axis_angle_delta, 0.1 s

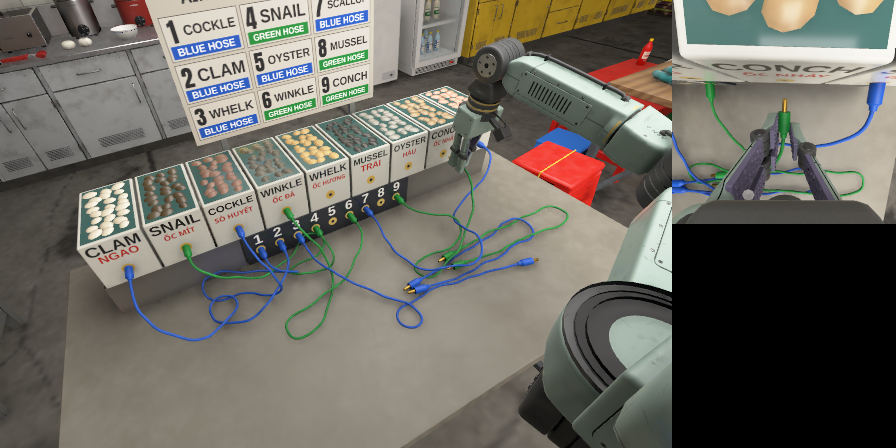R 743 -326 127, 17 0 -99, 1 -100 0, 13. Base. Camera 213 266 608, 68 -31 -67, -47 -88 -6

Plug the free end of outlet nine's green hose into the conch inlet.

position: 0.6 -0.1 0.1; gripper: 0.0
base: 0.0 0.0 0.0
